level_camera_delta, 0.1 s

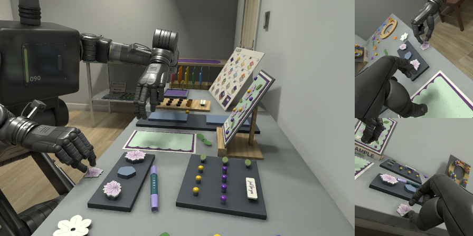R -198 299 528, 58 82 6, 80 -54 -28, 2, tips 9 31 122, 17 54 124, 7 44 66, -10 43 58, -22 41 53. L -80 222 705, -1 100 -4, 28 4 96, 66, tips 15 -6 125, 24 -87 125, 6 -87 125, -10 -40 66, -21 -39 59. Base. Camera 325, 1 32 95, 100 -3 0

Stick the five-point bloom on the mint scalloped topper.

R499505503499499496515t510490502i498508502m500501504r500498503l501498503 L500500500500500500499t500500499i500500500m500500500r500500500l500500500 B500500500
